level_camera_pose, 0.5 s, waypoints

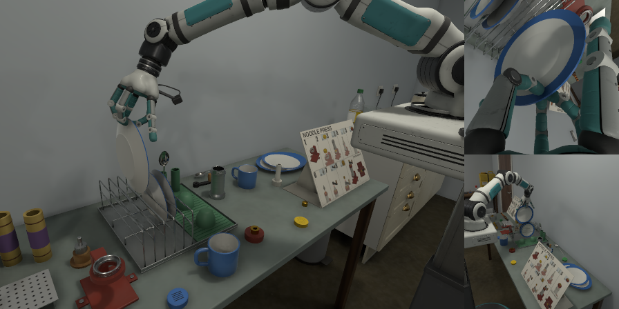R -270 211 704, -34 89 -30, -67 -45 -58, 2, tips 0 -7 132, 98 -32 141, 6 8 133, -6 7 133, -97 -32 142. Base. Camera 552, 2 37 93, 100 -6 0
R433553426466589470433455442002t500500500i500500500m500500500r500500500l500500500 B500500500

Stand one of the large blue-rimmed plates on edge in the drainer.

R433570426464588468434452442000t500510491i501499499m494491492r507492492l498499499
